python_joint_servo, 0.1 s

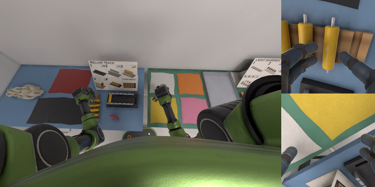R joints -7 -17 112 -28 -64 -123, 427 -212 927, 10 10 -99, -75 67 -1, 99, tips 0 -59 145, 12 58 147, -12 57 146. L joints 22 4 80 17 -56 149, 498 369 852, -12 1 -99, 99 -6 -12, 32, tips 0 25 146, 12 -24 147, -12 -24 147. Torso joints 781. Base. Head -9 66. Camera 92 -8 1764, 40 -6 -91, -15 -99 0
right.servo_j([-0.125, -0.293, 1.957, -0.485, -1.116, -2.144])
right.gripper.move(0.099)
right.move_thumb(0.000, -0.059, 0.145)
right.move_index(0.012, 0.058, 0.147)
right.move_middle(-0.012, 0.057, 0.146)
left.servo_j([0.383, 0.078, 1.401, 0.288, -0.969, 2.592])
left.gripper.move(0.032)
left.move_thumb(0.000, 0.025, 0.146)
left.move_index(0.012, -0.024, 0.147)
left.move_middle(-0.012, -0.024, 0.147)
torso.move(0.781)
base.move(0.000, 0.000, 0.000)
head.move(-0.149, 1.149)

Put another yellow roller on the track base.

right.gripper.move(0.100)
right.move_middle(-0.012, 0.058, 0.146)
left.servo_j([0.383, 0.087, 1.340, 0.298, -0.918, 2.574])
left.move_thumb(0.000, 0.024, 0.146)
left.move_index(0.012, -0.023, 0.147)
left.move_middle(-0.012, -0.023, 0.147)
